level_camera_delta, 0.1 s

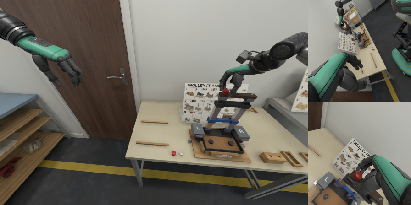R 331 251 403, 0 100 -1, -10 1 99, 30, tips 15 24 124, 24 70 125, 6 69 125, -10 40 66, -21 39 60. L -300 163 319, 0 100 0, -100 0 -8, 38, tips 15 -20 125, 24 -73 125, 7 -74 126, -10 -40 66, -21 -39 60. Base. Head 5 35. Camera 1374, 0 62 79, 100 1 0

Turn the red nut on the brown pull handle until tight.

R500500501501440501499t500500500i500499500m500500500r500500500l500500500 L499501501t500501500r500500499l500500500 B500500500
